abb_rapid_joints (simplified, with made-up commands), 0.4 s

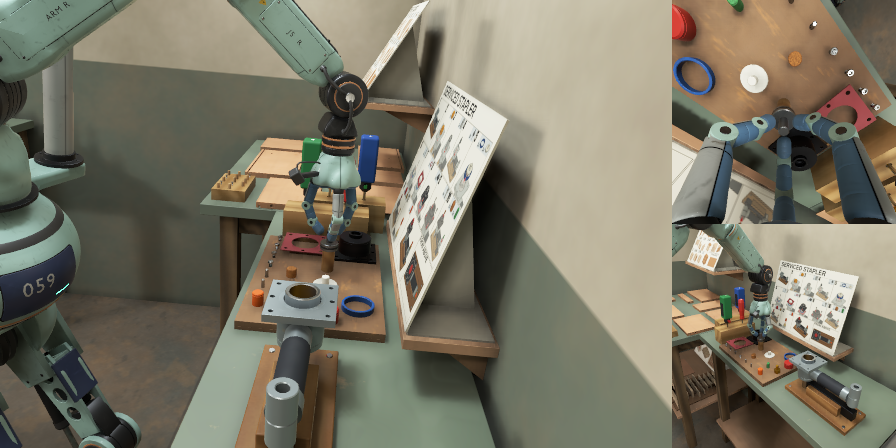R joints -30 39 88 -5 48 -87, 472 278 102, -1 -1 -100, -50 87 0, 23, tips 0 -20 147, 17 10 146, -17 10 146. Torso joints 279. Base. Camera 747 -571 466, -28 89 -37, 94 33 8
MoveAbsJ [-29.7,38.5,87.7,-5.3,47.8,-86.9], v10, fine, tool0;
g_MoveTo 23.3;
Set_thumb [0.0,-19.7,146.9];
Set_index [17.3,10.0,146.4];
Set_middle [-16.7,9.7,146.2];
Set_torso [278.5];
Set_base [0.0,0.0,0.0];

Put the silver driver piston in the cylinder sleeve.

g_MoveTo 12.7;
Set_thumb [0.0,-13.7,145.9];
Set_index [13.3,8.0,146.4];
Set_middle [-12.7,7.7,146.2];
Set_base [-0.1,0.0,0.0];
